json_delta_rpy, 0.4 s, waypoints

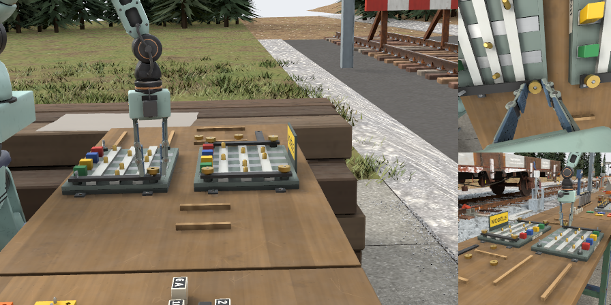R 413 -2 62, -1 -1 -100, 99 14 -1, 37. Base. Camera 573 -1440 439, 2 97 -24, 100 -2 -2

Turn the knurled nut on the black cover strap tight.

{"arm": {"position": {"x": 0.1, "y": 0.1, "z": -0.4}, "rotation": {"roll": 0.8, "pitch": 0.1, "yaw": 53.4}, "grip": 0.14}, "base": {"forward": -0.3, "left": -0.2, "turn_left": 0.0}}
